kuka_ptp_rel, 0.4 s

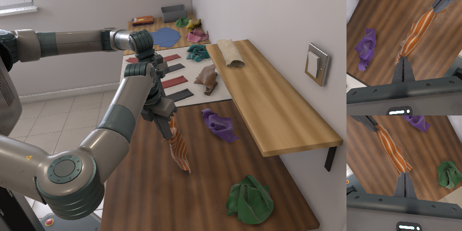R joints 79 32 -77 105 -103 84 22, 631 -74 957, 18 21 -96, 76 -65 0, 2. L joints 74 34 -70 106 -105 88 17, 632 109 948, 17 -21 -96, -77 -64 0, 2. Torso joints 707. Base. Camera 643 -810 1528, 2 83 -56, 99 -10 -11

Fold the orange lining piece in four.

R: PTP_REL {A1 -5.22, A2 0.98, A3 -2.40, A4 2.88, A5 -5.82, A6 -3.22, A7 2.18}
R: GRIP(4.5)
L: PTP_REL {A1 -5.16, A2 1.21, A3 -2.18, A4 2.89, A5 -5.17, A6 -3.43, A7 1.67}
L: GRIP(0.0)
